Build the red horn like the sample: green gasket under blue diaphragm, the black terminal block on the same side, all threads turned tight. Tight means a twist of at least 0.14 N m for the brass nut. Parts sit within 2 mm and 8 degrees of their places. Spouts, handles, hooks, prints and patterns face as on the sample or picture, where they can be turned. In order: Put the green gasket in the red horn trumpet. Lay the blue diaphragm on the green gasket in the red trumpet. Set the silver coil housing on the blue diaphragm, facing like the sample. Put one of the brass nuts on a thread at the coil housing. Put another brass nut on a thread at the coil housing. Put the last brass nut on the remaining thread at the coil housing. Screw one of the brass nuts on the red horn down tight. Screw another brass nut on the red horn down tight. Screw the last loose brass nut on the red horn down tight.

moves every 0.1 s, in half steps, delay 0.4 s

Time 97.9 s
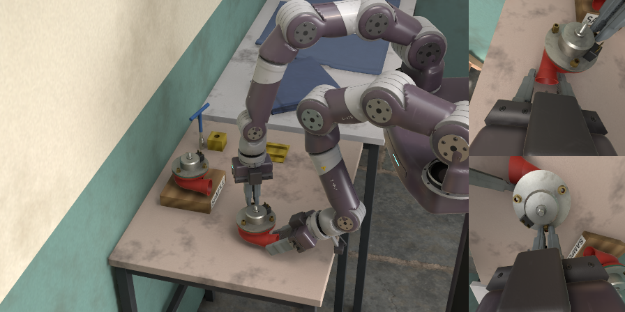C537 R507809608499600499400499493009e535687615 L518821583425561527534501594046e545720578

R493498501500388500500
R492498499500378500500
R491498496500376500500
R491498496502376501500
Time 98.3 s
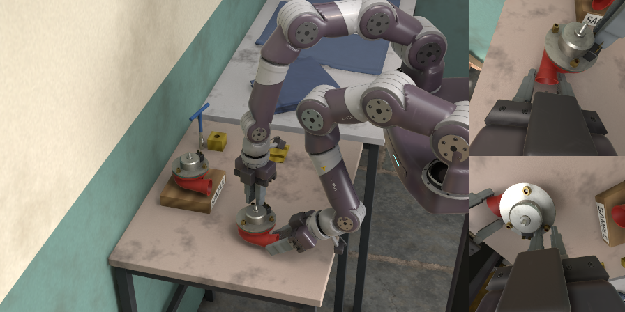C537 R509809608499600499415500552013e536687615 L518821583425561527534500594046e545720578

R491498494502376501500
R494498493500392500487
R499498497500474500500
R507498503499566502500
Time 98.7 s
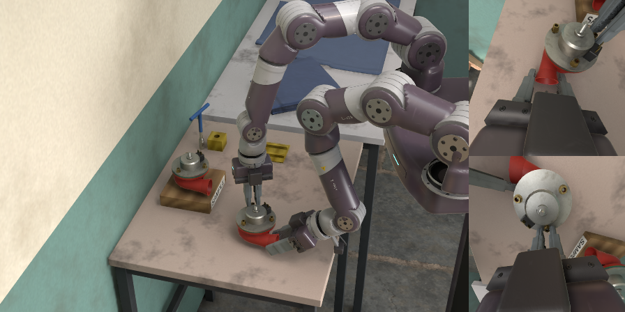C537 R507809608500600499404500471013e535688615 L518821583425561527534500594046e545720578

R511498504499614502500
R511498504500624500500
R512498503500624500500
R513498501500624500500
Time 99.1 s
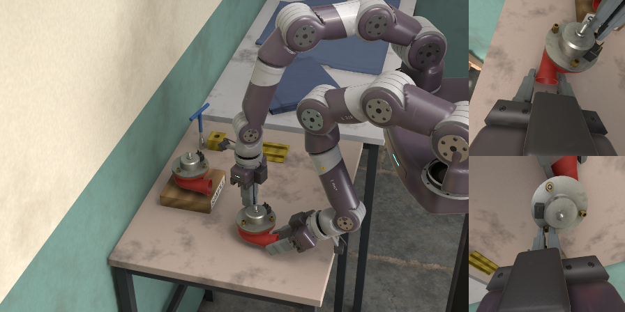C537 R506809607501600500439500421009e535689615 L518821583425561527534500594046e545720578

R514498497498624499500
R512498496499608497510
R505498498499524497504
R497498501501434498500
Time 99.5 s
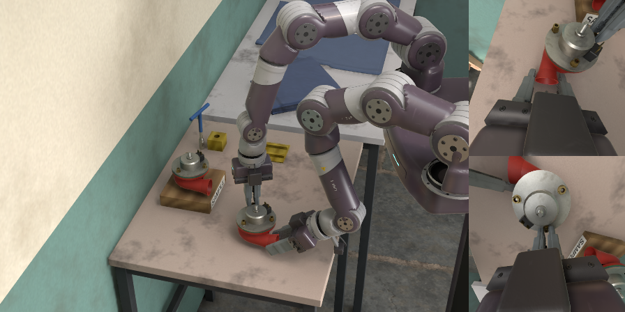C537 R508809608499600499400499493009e535688615 L518821583425561527534500594046e545720578

R493498501500386500500
R491498501500378500500
R490498498500376500500
R491498496500376500500
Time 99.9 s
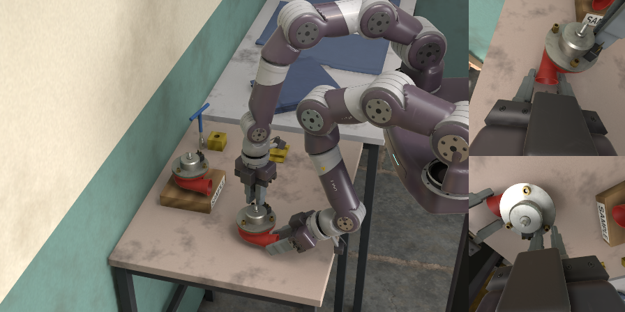C537 R509809608499600500415500552013e536687615 L518821583425561527534500594046e545720578

R494498493500376500500
R495498491499392502487
R501498498499474502500
R505498504500564500500
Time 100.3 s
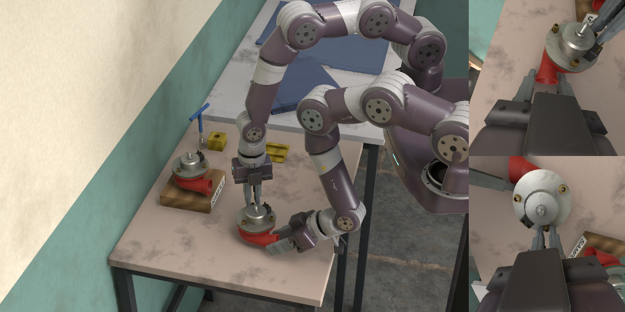C537 R507809608500600499404500471013e535688615 L518821583425561527534500594046e545720578

R509498506500614500500
R511498504500624500500
R514498503500626500500
R513498501501624498500
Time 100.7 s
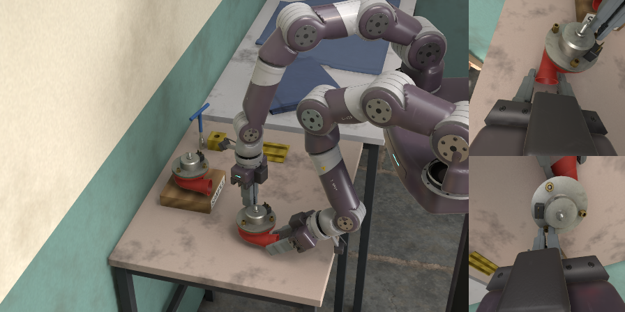C537 R506809607501600499439500421008e535689615 L518821583425561527534500594046e545720578

R513498499501622498500
R512498496499608497510
R507498499499526497505
R497498501501436498500
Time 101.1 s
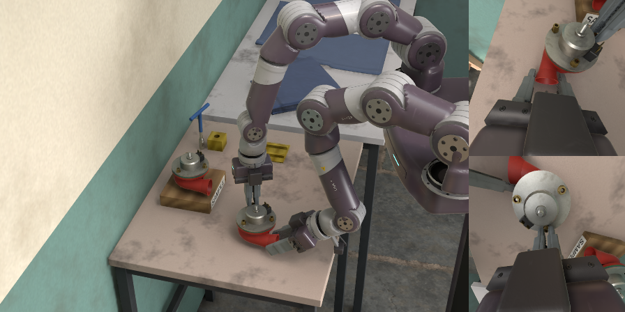C537 R508809608499600499400499494008e536688615 L518821583425561527534500594046e545720578

R490498503501386498500
R489498500500376500500
R493498497500376500500
R493498495502376501500
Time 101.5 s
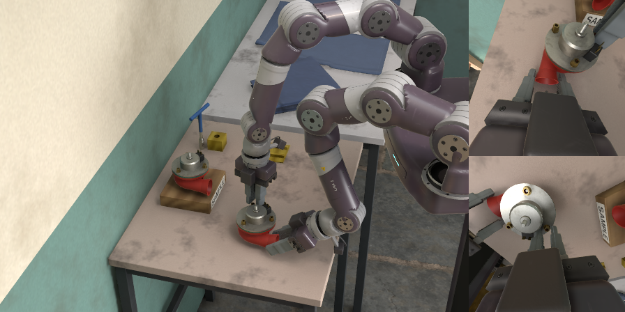C537 R509809608499600499415500553018e536687615 L518821583425561527534500594046e545720578

R492498493500376500500
R494498493499392502487
R501498498499474502500
R507498503500566500500
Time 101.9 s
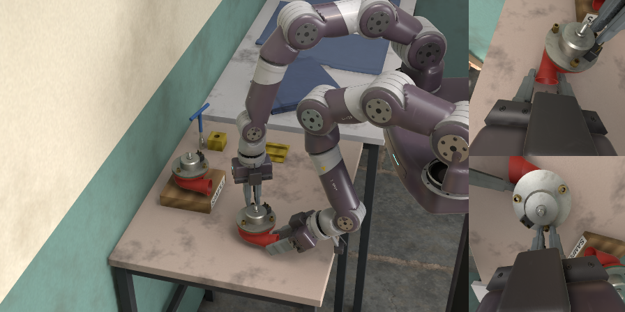C537 R507809608500600499404500471013e536688615 L518821583425561527534500594046e545720578

R510498506500614500500
R511498504500624500500
R512498503501624498500
R513498501501624498500
